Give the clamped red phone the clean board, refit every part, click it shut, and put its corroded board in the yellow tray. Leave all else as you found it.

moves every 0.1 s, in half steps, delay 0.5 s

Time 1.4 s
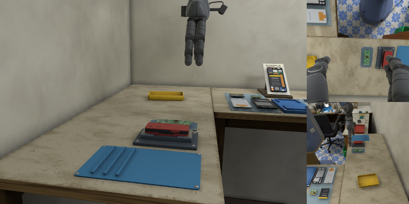C513 R532514451500600500477500403152t500408677i515590678m485590678e624407511

R501498497
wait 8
Rt500501500i500499500m500499500
R497500488t500509500i500491500m500491500
R489506477t500512500i500488500m500488500
R479514461500498500500t500511500i500489500m500489500
R470520448t500509499i500490499m500490499
R465524437501498502500t500507499i500489499m500489499e440498469
R463528434501498502500t500506500i500489500m500489500e438498464
R461528430t500506500i500488500m500488500e433504464
R461528430498496501500t500507500i500488500m500488500e433510464
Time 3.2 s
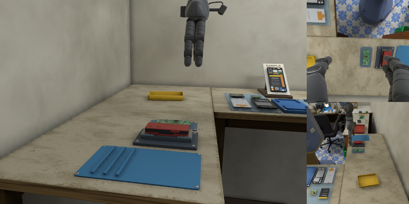C513 R531515448500600500477500403139t500418677i515580679m485580679e619407509

R462530432t500508500i500488500m500488500
R463534434500496500500t500508500i500488500m500488500
R464536440t500509500i500488499m500488499
R468538444499500503500t500509500i500488494m500488494e445520469
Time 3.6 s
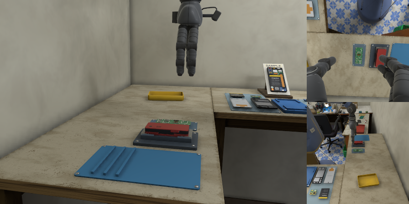C513 R523522434500600501479501402118t500427677i515567678m485567678e605406500

R476536456t500509500i500488489m500488489e457518476
R483530466t500509500i500487484m500487484
R489522477t500510499i500496492m500496492
R492514484t500512493i500497493m500497493
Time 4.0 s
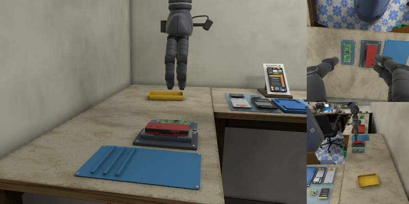C513 R514529420501600501482501402095t500436677i515553678m485553678e590409490

R497504490t500512488i500498497m500498497
Rt500512484
Rt500513493i500495497m500495497
Rt500499500i500499499m500499499
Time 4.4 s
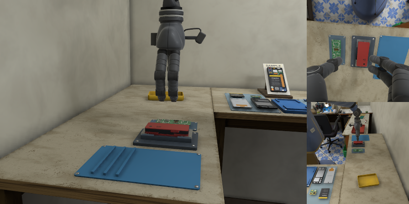C513 R510536412500600501481501402070t500445677i515538668m485538668e584411485

Rt500499498
Rt500501497i500499500m500499500
Rt500509496i500493498m500493498
R503496496t500501498i500501501m500501501
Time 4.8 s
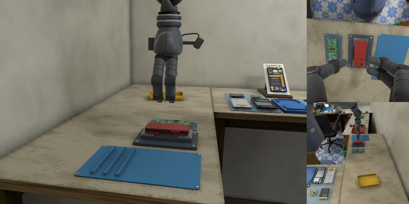C513 R509538410500600500481500402049t500463663i515534661m485534661e581412484

Ri500503501m500503501
Rt500496499
hold
hold
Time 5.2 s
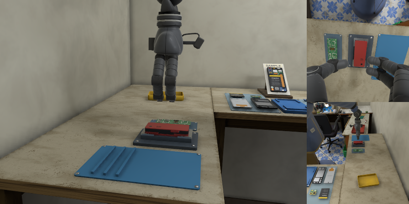C513 R509538410500600500481500402046t500464661i515532660m485532660e581412484

hold
hold
hold
hold
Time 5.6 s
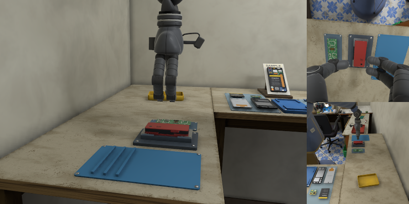C513 R509538409500600500481500402045t500466659i515533660m485533660e582412484

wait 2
R500510496
R497526495
R495544494
R494554492500502500500e470530497
R496556491
R496548493
R500542496
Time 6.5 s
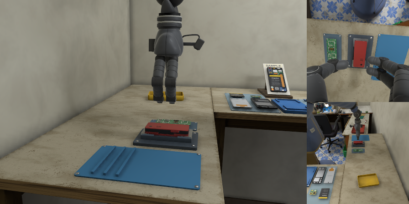C513 R508541409500600500481500402046t500465659i515533660m485533660e580414484

R501532497
R501524497
R501516497
R501510497
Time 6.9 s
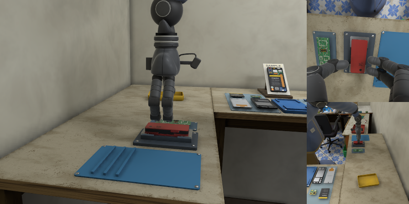C513 R507553408500600500480500402046t500465659i515533660m485533660e574420484

R501506497
R501502497
R502500499
Re498498496
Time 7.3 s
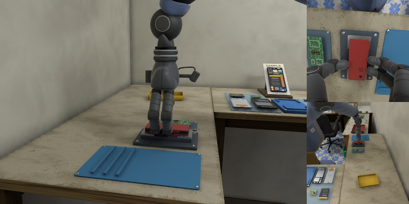C513 R507559408500600500480500402046t500465659i515534660m485534660e571423484

hold
Rt500499501i500499500m500499500
R501498497t500503500i500497499m500497499
Rt500509497i500492497m500492497
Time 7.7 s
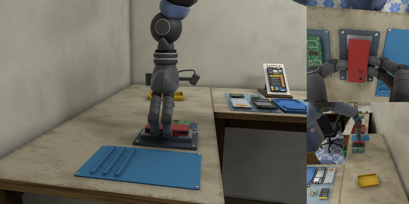C513 R507560408500600500480500402047t500465659i515534660m485534660e570425484

Rt500517494i500486495m500486495
Rt500518492i500485494m500485494
Rt500519491i500483494m500483494
Rt500519491
hold
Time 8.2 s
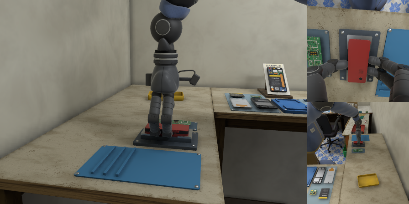C513 R507561408500600500480500402044t500466659i515533660m485533660e570424484

hold
R501494497
R501490497
R501488497
R502488499
R502490499
R501490497
R501490497
R501490497
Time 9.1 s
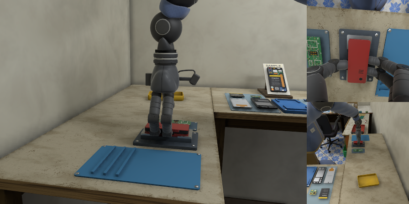C513 R507560408500600500480500402042t500467658i515531659m485531659e571424484

R501490497
R502492499
R502494499
hold
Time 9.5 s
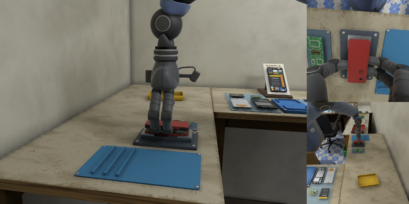C513 R507558408500600500480500402042t500467658i515531659m485531659e571423484

hold
R501488484
R498480468
R492482444
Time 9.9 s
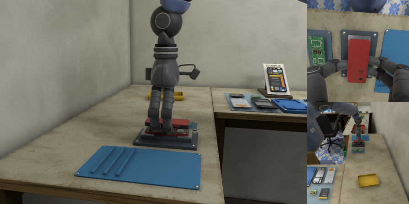C513 R507557408500600500480500402042t500467658i515531659m485531659e572422484

R488490421e464496444
R487496406e457498430
R486498400e454504429
R488506403e454512433
R489516414e454518438
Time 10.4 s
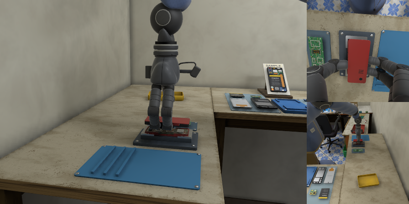C513 R507555405500600500481500402042t500467658i515531659m485531659e571421482

R492530437
R495540462
R498538483
R501526493
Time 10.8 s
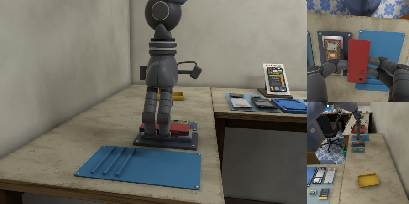C513 R504554383500600500480500402042t500467658i515531659m485531659e560420463

R504514498
R504508498
hold
hold
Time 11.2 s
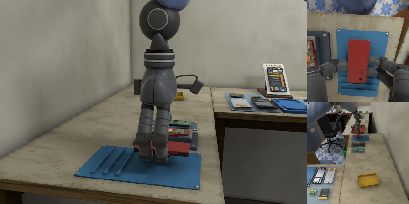C513 R502562371501600500480500402042t500467658i515531659m485531659e553426456

Rt500515494i500487496m500487496
R499496498t500505498i500495499m500495499
R499494498t500499500i500501500m500501500
R502494499t500498500i500502500m500502500
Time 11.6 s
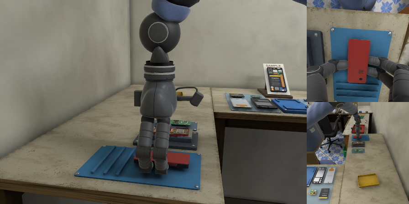C513 R502565371500600500480500402042t500467658i515531659m485531659e552428456

R504494498t500497501i500503501m500503501
R502494499i500502502m500502502
R501490497
R501486497t500499501
R501482497e506490495
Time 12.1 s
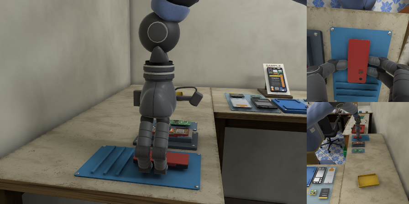C513 R502565371500600500480500402045t500465659i515533660m485533660e553427456

R501482497m500501500
R503486496
Ri500501500
R502498499
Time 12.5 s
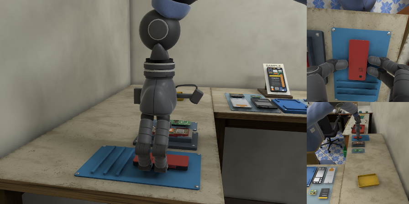C513 R502563371500600500480500402050t500463659i515535662m485535662e553427457

hold
Rt500505498i500496498m500496498
R501494497t500513498i500488498m500488498
R500488500m500488499
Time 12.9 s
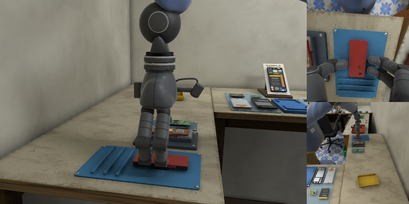C513 R502561371500600500480500402051t500463660i515535662m485536662e554425456

R499480507t500510500i500488500m500488500
R500474518502502499500t500511500i500488500m500488500
R496476538504508500500i500489500m500489500
R492484560506514499500t500507500i500494500m500495500
R488490580508516498500t500495499i500499499e519494529
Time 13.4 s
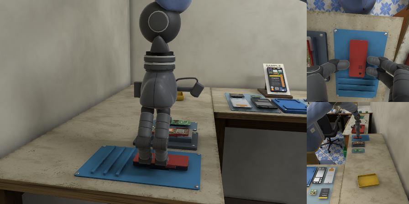C513 R502560371500600500480500402032t500473659i515527660m485527660e555424456

R487496587509516500500t500501497i500495497m500495497e519494531
R490496583509516500500t500501500i500498500m500498500e517498530
R489498577508516498500t500504501m500498500e512500525
R491500564508514498500t500502500i500499500m500499500
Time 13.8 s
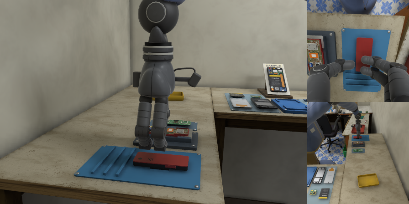C513 R501556378500600502477502403011t500482659i515516660m485516660e557422459

R493500550506512499500t500508496i500493497m500493497
R496500533t500502499i500498499m500498499
R497502521503502501500t500506497i500496498m500496498
R500504509t500497503i500504502m500504502
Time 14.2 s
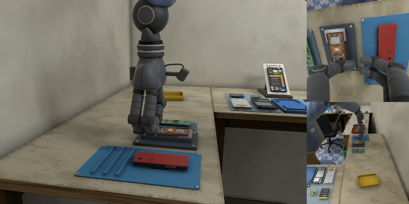C513 R497555398502600507464508407008t500483658i515513660m485513660e562421467

R501504502
hold
hold
hold
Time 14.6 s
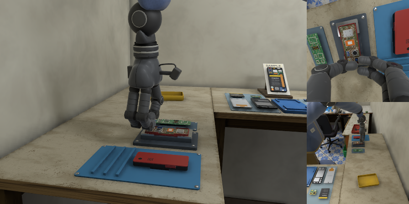C513 R496556407503599510459510410000t500488656i515509658m485509658e564421470

hold
hold
hold
R501502497
R501504497
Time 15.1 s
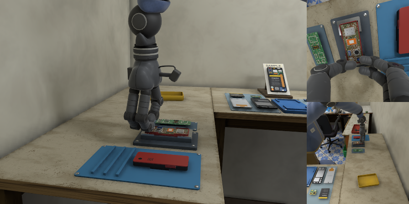C513 R496557408502599510458510410005t500485659i515513660m485513660e563422471

R501506497
R501506497
hold
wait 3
Ri500501501
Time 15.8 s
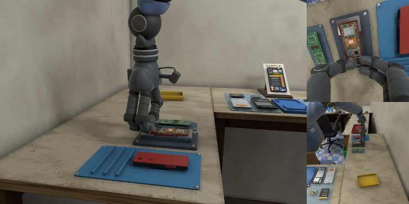C513 R496558408502599510458510410005t500485659i515513660m485513660e563423471

hold
Rt500505500i500496501m500495500
hold
Rt500505500i500495500m500495500
Rt500501499i500499500m500500499
Rt500502497i500498498m500500499
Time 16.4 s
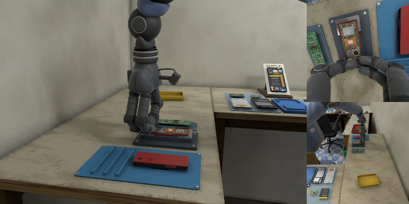C513 R496559408502599510458510410005t500485659i515513660m485513660e563423471

hold
Rt500503498i500497499m500499500
hold
hold
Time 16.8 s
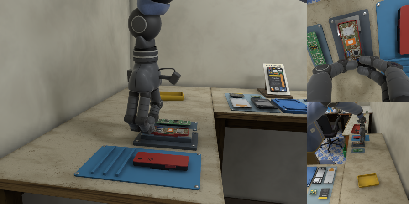C513 R496558408502599510458510410000t500488660i515512661m485509660e563423471

hold
R502498499
hold
R502496499
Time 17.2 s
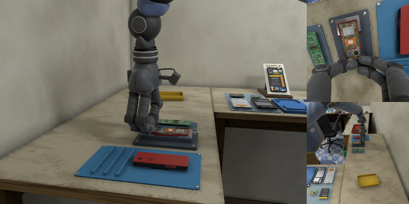C513 R496559408502599510458510410000t500488658i515512660m485509659e563423471

R501494497
R502490499
R505486511i500495498e511492508
R510482529e519490520
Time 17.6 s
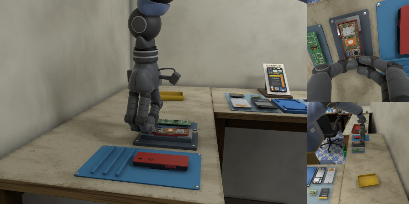C513 R496558408502599510458510410000t500488659i515512660m485508659e563423471

R516486555e528494540
R519492575500498500500e537500553
R521496588e541508565
R523500587500498500500e537534580
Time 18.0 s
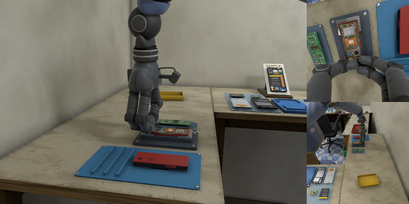C513 R496558408502599510458510410000t500488658i515512661m485508659e563422471

R521506574e529540573
R516514559
R510516533
R504518513
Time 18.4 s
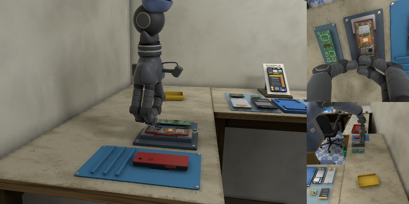C513 R498555419502599510459510409000t500488659i515512661m485508659e570420479

R502514504
R502506499
hold
R503498496t500502500i500495497
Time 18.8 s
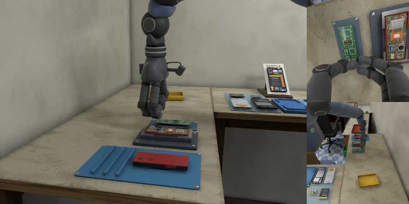C513 R502557436502600509460509409000t500488659i515512661m485508659e577426494

hold
hold
hold
hold
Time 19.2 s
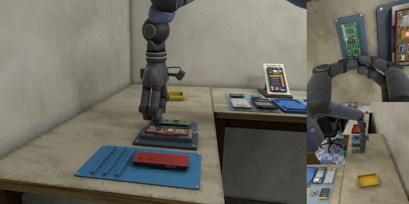C513 R502561438502599510460510409000t500488659i515512661m485508659e577428495

hold
R500500500
R498502501
R500502500
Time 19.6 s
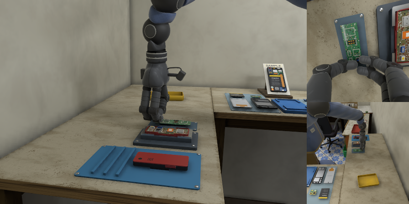C513 R503561438502599510460510409000t500488660i515511661m485508659e577428495

R502502499
hold
R501500497
hold
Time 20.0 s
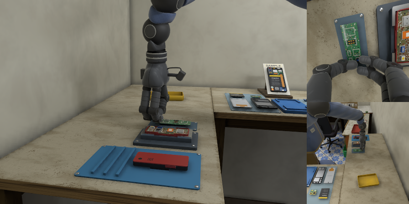C513 R502561438502599510460510409000t500488660i515511661m485508659e577428495

hold
hold
hold
hold
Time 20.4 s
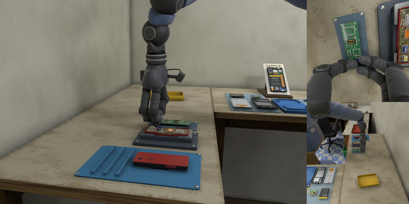C513 R502562439502599510460510409000t500488660i515511661m485508659e576429495

hold
Rt500502499i500498499
Rt500500499i500499500
Rt500498500i500502500m500502500
Rt500497500i500503500m500503500
Rt500497500m500504500
Ri500501500
Rt500500499m500503501
hold
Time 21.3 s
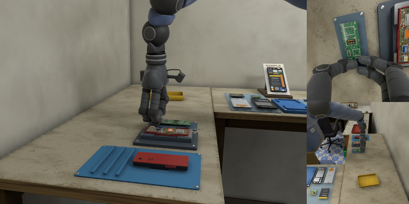C513 R502562439502599510460510409000t500487660i515511660m485508659e576429495

hold
hold
R501494497
R501488497
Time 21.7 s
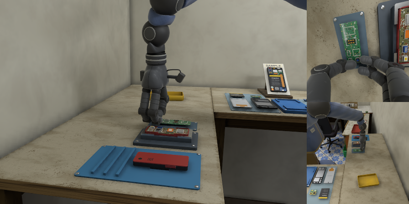C513 R502562439502599510460510409006t500485659i515514660m485512660e576429495

R500476491
R498466483
R493470463494506501500e500494496
R488480444484512503500e498508505
R484488427480516505500
R483494419478518504500
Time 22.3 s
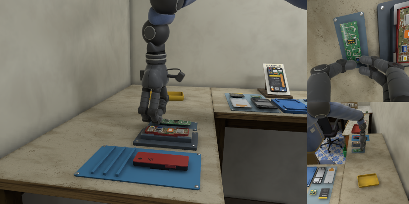C513 R502561439502599510460510409006t500485659i515514660m485513660e576428495

R486500431479516503500
R491500449484512503500
R495502467490506503500e495518507
R497504475
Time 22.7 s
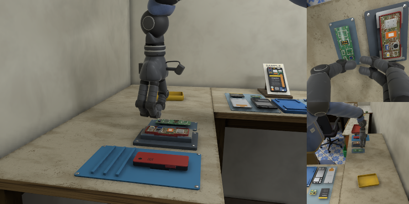C513 R501556431501600505456505410006t500485659i515514660m485513660e577427494

R499506485
R499504494
R501502497
hold
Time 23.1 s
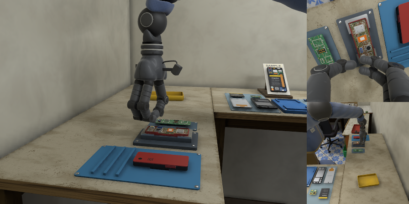C513 R498556417499600491446492416006t500485659i515514660m485513660e574433497

hold
hold
hold
hold
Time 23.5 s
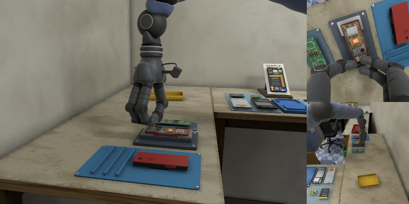C513 R497557413498599489445490417006t500485659i515514660m485513660e573434496

hold
R501500497
R501502497
R501502497
R501502497
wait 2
R502498499
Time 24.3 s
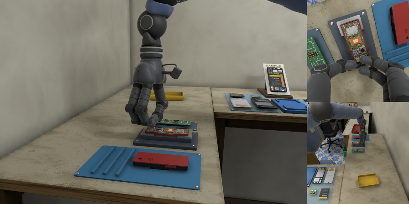C513 R497558413498599489445490417006t500485659i515514660m485513660e573434496

hold
Rt500505500i500495500m500496500
Rt500505500m500495500
Rt500505500i500494500m500495500
Rt500500499i500499499m500500499
Rt500501498i500498498m500500499
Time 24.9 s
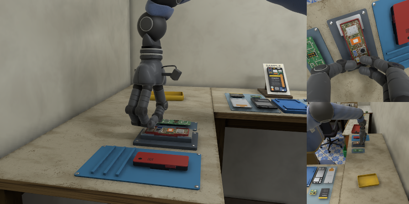C513 R497559413498599489445490417006t500485659i515514660m485513660e573435496

hold
Rt500502499i500497498m500499500
hold
hold
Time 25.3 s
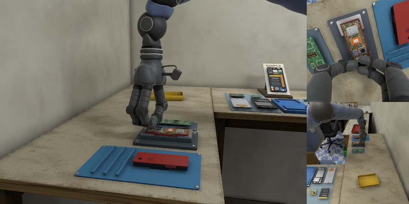C513 R497558413498599489445490417000t500489659i515511662m485509660e573435496

R501492497
R502488499
R504484513
R509484531
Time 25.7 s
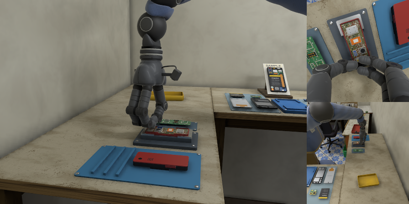C513 R497559413498599489445490417000t500488658i515511661m485509659e573435496

R516488555500498500500e536498533
R521494574e545500542
R523494587500496500500e551506549
R523498589e551510549
